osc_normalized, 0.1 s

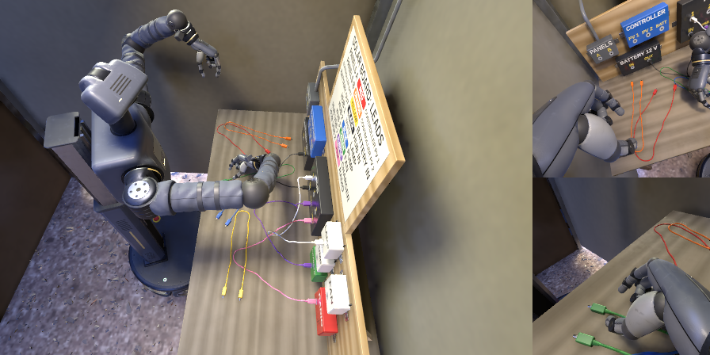R 387 -7 52, -65 -6 -76, -8 100 -1, 24, tips 15 20 125, 15 74 126, 7 44 74, -10 40 66, -22 39 59. L 385 291 361, -6 -25 -97, -97 26 -1, 24, tips 16 -20 125, 15 -74 126, 6 -43 74, -10 -40 66, -22 -39 59. Base. Camera 246 -743 1116, 22 52 -83, 95 -32 5

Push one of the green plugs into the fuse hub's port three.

[-0.058, -0.002, -0.046, 0.000, 0.000, 0.000, 0.67, 0.000, 0.013, 0.000, 0.000, -0.012, 0.000, 0.000, 0.000, 0.000, 0.000, 0.000, 0.000, 0.000, 0.000, 0.000, 0.000, 0.000, 0.000, 0.000, 0.000, 0.000, 0.49, 0.000, 0.000, 0.000, 0.000, 0.000, 0.000, 0.000, 0.000, 0.000, 0.000, 0.000, 0.000, 0.000, 0.000, 0.000, 0.000, 0.000, 0.000]
